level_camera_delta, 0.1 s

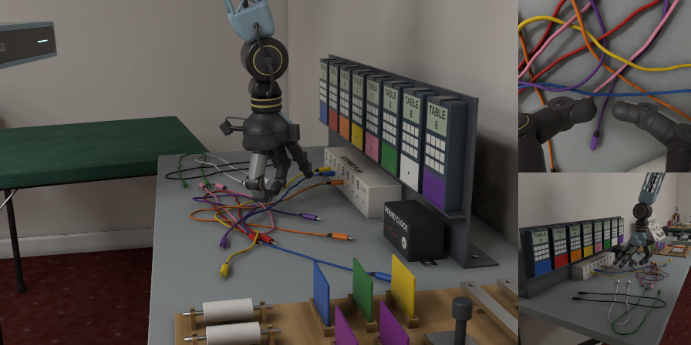R 15 375 1169, 3 100 5, 45 -6 89, 16, tips 0 -21 158, 30 124 157, 0 18 160, -30 124 157. Base. Camera 411, -1 27 96, 100 3 0

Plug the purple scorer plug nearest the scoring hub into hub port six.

R504501497500501500501t500500500i500500500m500501500r500500500 B500500500
